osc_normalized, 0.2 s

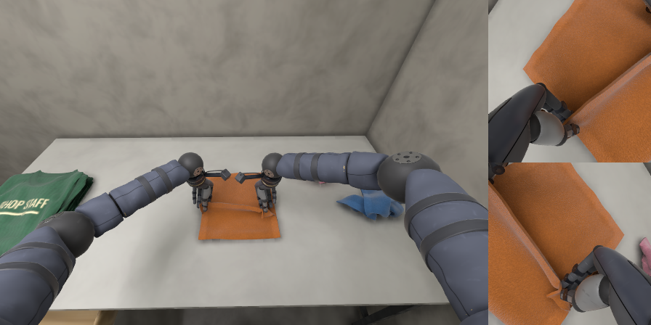R 560 -72 837, -44 -12 -89, 86 23 -45, 0, tips 13 36 125, 21 51 126, 4 51 126, -12 47 121, -28 49 109. L 562 139 838, -45 7 -89, -88 14 45, 0, tips 15 -40 125, 21 -52 126, 5 -50 125, -13 -47 122, -28 -49 109. Base. Head 0 45. Camera 132 0 1495, 71 0 -71, 0 -100 0

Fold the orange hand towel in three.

[0.022, 0.003, -0.030, -0.011, 0.027, 0.000, 1.00, 0.000, 0.000, 0.000, 0.000, 0.000, 0.000, 0.000, 0.000, 0.000, 0.000, 0.000, 0.000, 0.000, 0.000, 0.000, 0.026, -0.005, -0.036, -0.002, 0.028, -0.003, 0.99, 0.000, 0.000, 0.000, 0.000, 0.000, 0.000, 0.000, 0.000, 0.000, 0.000, 0.000, 0.000, 0.000, 0.000, 0.000, 0.000, 0.000, 0.000, 0.000, 0.000]
